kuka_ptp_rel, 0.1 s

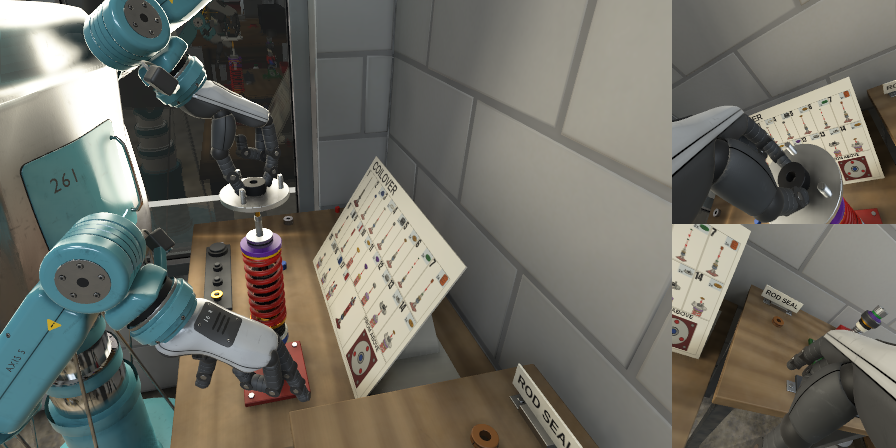R joints 17 17 -5 134 17 -102 23, 439 -220 920, 0 14 -99, 100 -4 0, 72, tips 15 -12 123, 16 105 124, 6 44 74. L joints 128 -1 -101 111 90 -98 154, 399 -18 1079, 12 -12 -98, -73 -69 0, 14, tips 15 -26 124, 15 -66 125, 7 -44 63. Torso joints 303. Base. Camera 573 -535 1329, -10 85 -51, 99 12 0

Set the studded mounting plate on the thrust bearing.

R: GRIP(71.6)
L: PTP_REL {A1 -0.13, A2 0.29, A3 -0.11, A4 0.40, A5 -0.49, A6 0.31, A7 -0.40}
L: GRIP(0.1)
